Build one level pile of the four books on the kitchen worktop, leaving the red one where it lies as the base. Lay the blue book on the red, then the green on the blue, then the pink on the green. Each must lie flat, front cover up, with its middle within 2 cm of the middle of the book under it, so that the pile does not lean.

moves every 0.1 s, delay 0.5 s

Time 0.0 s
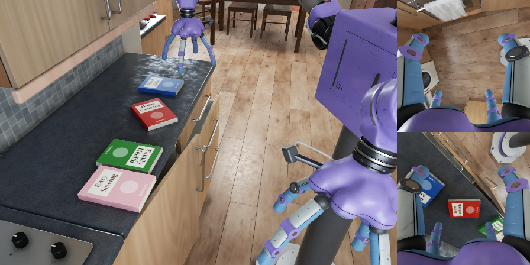C536 R489626556500600500474500403196t500390679i609500679m500609679r391500679 L552615323473595482464507593195t500610679i610500679m500390679r390500679

hold
Ri503500499r497500499
Ri513500494r487500494
Ri523500489r477500489
Ri526500486r474500486
Ri521500486r479500486
Ri514500489r486500489
Ri505500495r495500495
Ri506500494r494500494
Rt500501500m500499500
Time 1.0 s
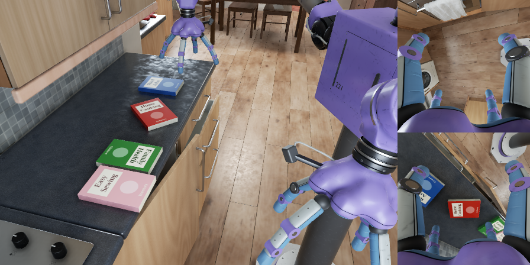C536 R489626556500600500474500403196t500390679i622500674m500609679r378500674 L552615323473595482464507593195t500610679i610500679m500390679r390500679

R498501501499499502500t500512500m500488500
R494504503498498506500t500512500
R489506505497497509500t500510499m500489499
R486508505496496510500t500506500m500490500
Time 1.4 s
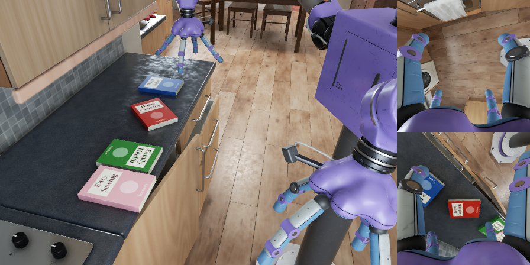C536 R489626556500600500474500403196t500390679i640500663m500609679r360500663 L552615323473595482464507593195t500610679i610500679m500390679r390500679

R481508504496495511500t500505500m500496500
R475510504496495513500t500506500m500495500
R469512504496495514500t500499500m500497500
R464513504495494514500t500507502i503500497m500480501r497500497
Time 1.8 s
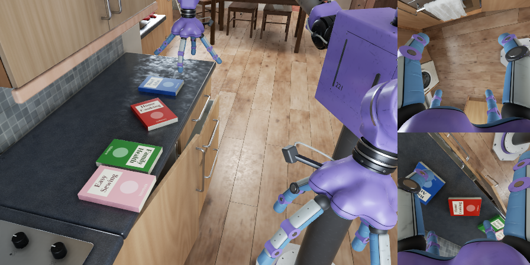C536 R487627557494600498476497403177t500402679i640500663m500598679r360500663 L552615323473595482464507593195t500610679i610500679m500390679r390500679

R463513504495493515500t500502500i506500495m500498500r494500495
R462512505495494516500t500504500i506500495m500495500r494500495
R461512506496494517500t500499499i505500496m500508499r495500496
R462512506496494518500i503500497r497500497
